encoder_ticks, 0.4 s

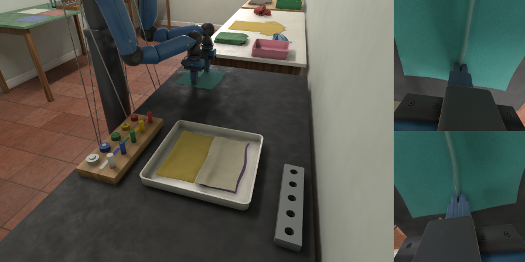R joints -52 6 93 0 -99 -33, 322 97 13, 0 0 -100, 100 -8 0, 3. L joints 14 -14 114 0 -100 -109, 339 279 13, 1 1 -100, -100 9 0, 3. Torso joints 714. Base. Camera 712 -1115 594, -24 78 -58, 95 30 0
1453,2118,3108,2047,918,1673,3,2203,1887,3347,2045,914,810,3,714,0,0,2048

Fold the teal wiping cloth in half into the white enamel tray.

1446,2111,3191,2017,864,1672,5,2209,1877,3429,2061,871,813,6,714,0,0,2048
